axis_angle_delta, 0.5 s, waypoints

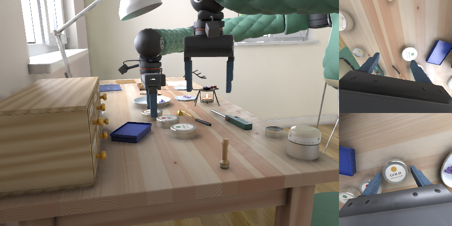R 875 -134 29, 0 1 -100, -17 -98 -1, 80. L 802 109 135, -1 0 -100, 80 -60 -1, 84. Camera 1127 711 253, -33 -91 -26, -94 35 -2

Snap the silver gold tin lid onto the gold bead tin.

right position: -0.9 -1.3 2.5; rotation: 0.85 0.53 -0.05 0.1
left position: 0.0 0.0 0.0
